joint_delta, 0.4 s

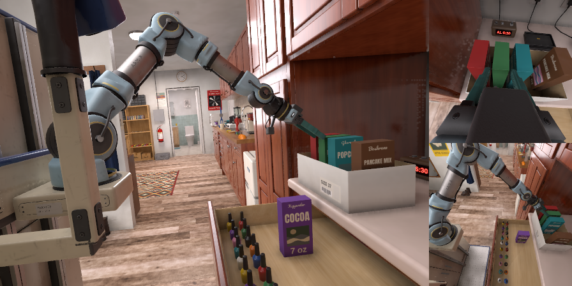R joints 38 40 -38 102 18 -3 14, 383 -808 1072, 0 -79 -61, -100 0 0, 48. Torso joints 721. Camera -408 -394 1171, 99 -7 -12, -8 -99 -8

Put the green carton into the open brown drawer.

R544535534458496496502500
